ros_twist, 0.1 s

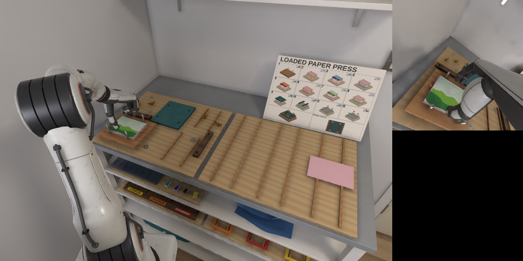R 637 198 95, 2 0 -100, 93 -37 2, 85, tips 21 13 177, 34 120 178, 9 120 178, -14 57 94, -31 56 85. Base. Camera -159 -250 742, 75 12 -66, 11 -99 -5

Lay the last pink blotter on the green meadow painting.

twist: {linear: {x: 0.002, y: 0.005, z: 0.133}, angular: {x: 0.00, y: 0.00, z: 0.00}}
gripper: {position: 0.085}
thumb: {thumb_x: 0.000, thumb_y: 0.000, thumb_z: 0.000}
index: {index_x: 0.000, index_y: 0.000, index_z: 0.000}
middle: {middle_x: 0.000, middle_y: 0.000, middle_z: 0.000}
ring: {ring_x: 0.000, ring_y: 0.000, ring_z: 0.000}
little: {little_x: 0.000, little_y: 0.000, little_z: 0.000}
cmd_vel: {linear: {x: 0.000, y: 0.000}, angular: {z: 0.00}}
